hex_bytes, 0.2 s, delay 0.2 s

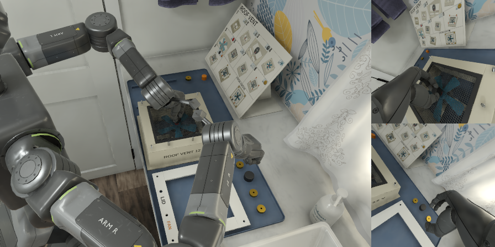R 161 672 475, 0 100 0, 80 0 60, 38, tips 15 20 124, 24 73 125, 6 73 125, -10 41 66, -21 39 60. L -18 716 692, 0 100 2, -32 2 -95, 9, tips 15 -35 124, 24 -59 125, 6 -60 125, -10 -42 56, -22 -42 51. Base. Camera 822, 1 74 68, 100 -2 0

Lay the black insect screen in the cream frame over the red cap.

7D47A89787B67F39718128008008008008008008008008008008008008008008008058037F1800800800DD980080D8028007D38028007D5804800800800800800800800800800
